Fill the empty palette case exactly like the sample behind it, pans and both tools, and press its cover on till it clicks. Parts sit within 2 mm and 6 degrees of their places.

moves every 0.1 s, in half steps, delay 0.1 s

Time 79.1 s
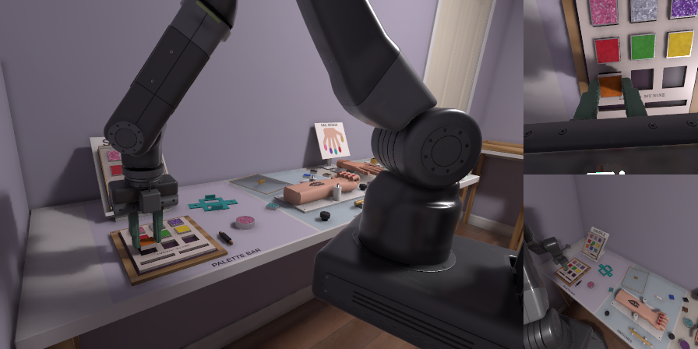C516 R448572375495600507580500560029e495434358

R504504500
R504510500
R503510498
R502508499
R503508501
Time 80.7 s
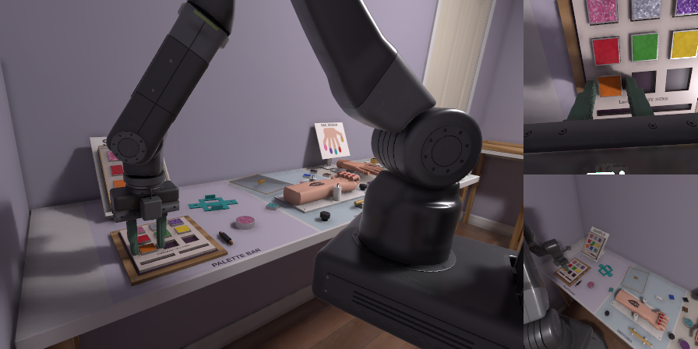C516 R448576375495600507580500560034e493436358

hold
hold
R503490501
R504476502
R514462519500498500504
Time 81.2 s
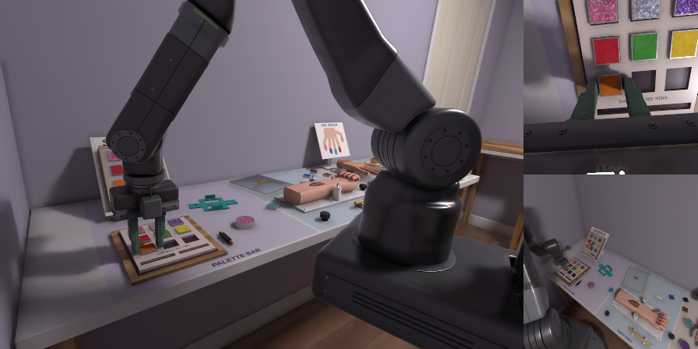C516 R448574375495600507580500560034e494434358

R530456545498494501500
R546460568497492499500
R555468581499492498500
R558474586500492500500
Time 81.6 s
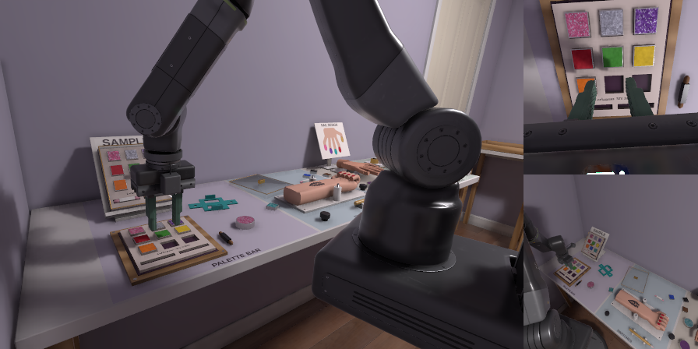C516 R457565388495600506577500564038e503427366

R560480585500490500500
R561484587499490498500
R559488588501492497500
R559490588501492497500
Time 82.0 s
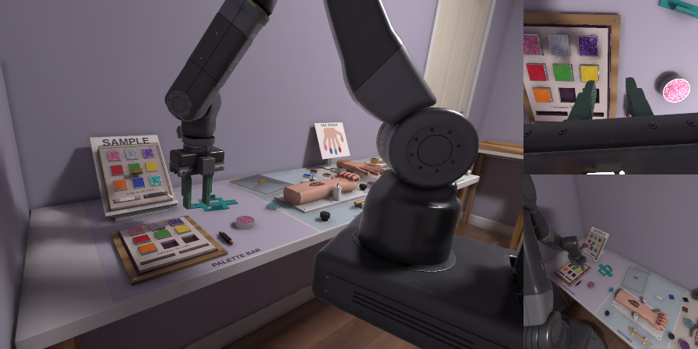C516 R469562407495600505572500569038e510424378

R559490588499492498500
R560492590500492500500
R560494590500492500500
R561494587501490497500
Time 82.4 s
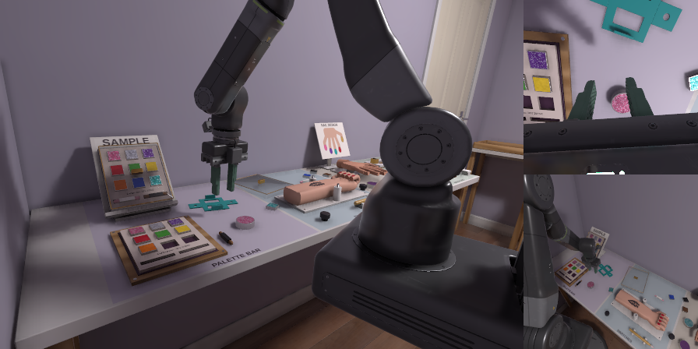C516 R482560427495600503568501573038e517423390

R559494588501490497500
R559496588501492497500
R559498588499492498500
R560498585500492500500
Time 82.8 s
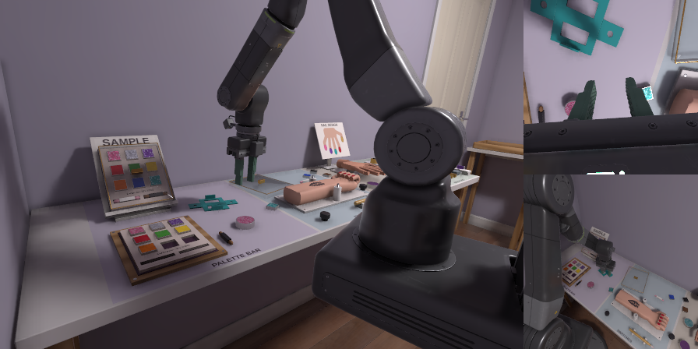C516 R494560446496600502563501578038e522424401

R561500587502492499500
R559500588501490497500
R559500588501490497500
R558500586501492497500
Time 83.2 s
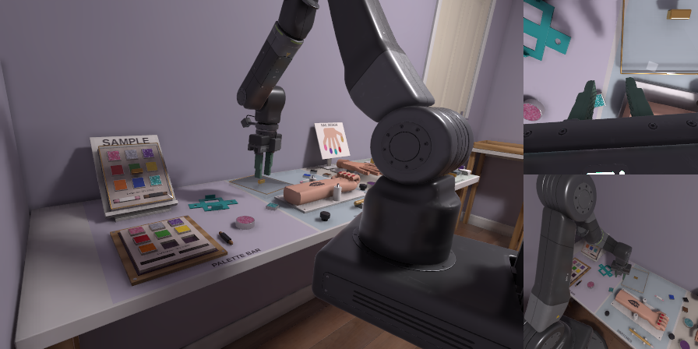C516 R507560466497600501557501582038e528427413

R560502585501492497500
R560504585500492500500
R559504588500492500500
R558504586501490497500
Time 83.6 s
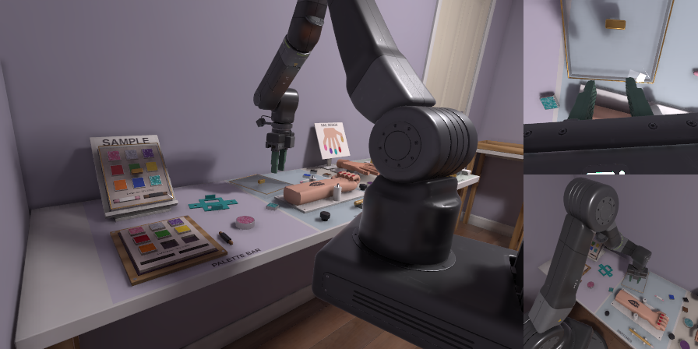C516 R520561486497600501552501586038e534432425

R558504586501490497500
R560506585501492497500
R560508585502492499500
R557510585502492499500
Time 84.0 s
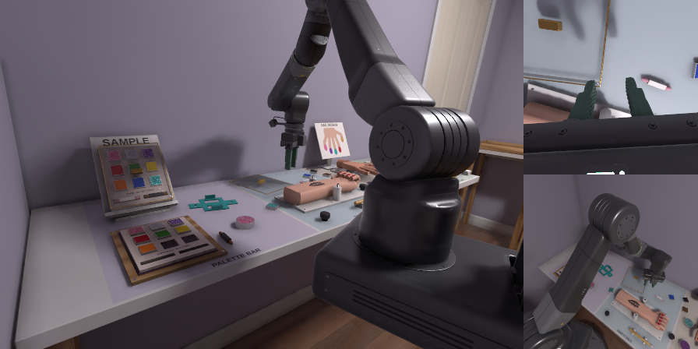C516 R532563505499600500546500589038e540441437

R558510586501492497500
R557514585501492497500
R555518581500494500500
R548520571500496500500
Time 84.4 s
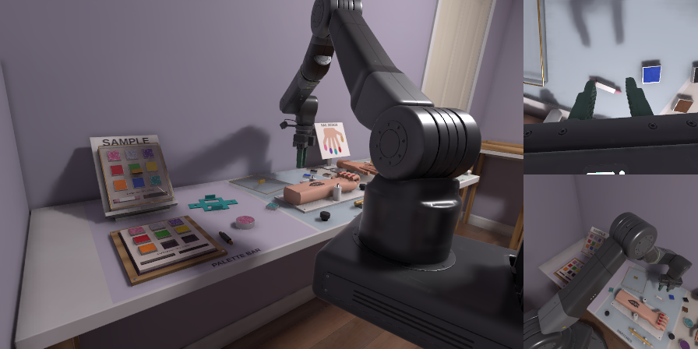C516 R545566524500600500540501591038e546452449

R539524556
R526524538
R513522518
R505514504
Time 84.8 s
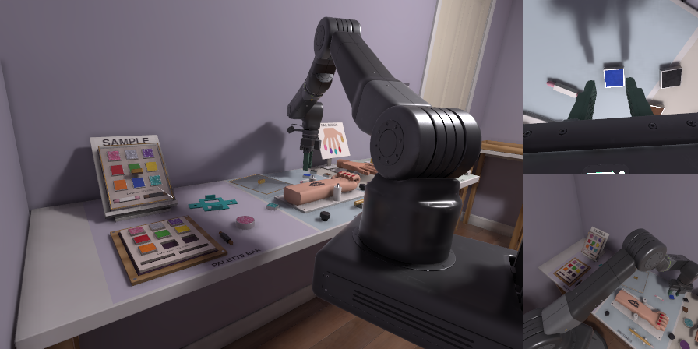C516 R551572533500600499540501592038e549462456

hold
R501500497
hold
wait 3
R497498495
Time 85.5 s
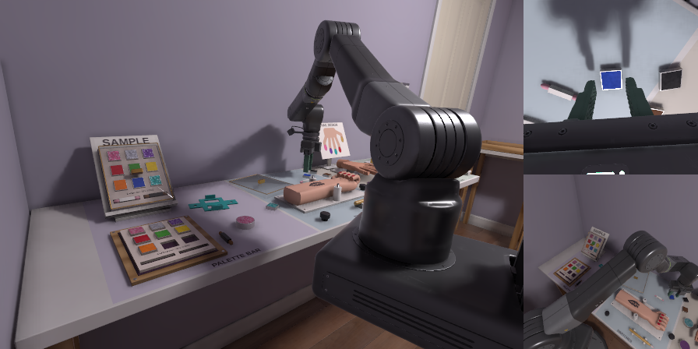C516 R551573534500600500540500592038e549462456

hold
hold
hold
R502508499
R503520498500502500500
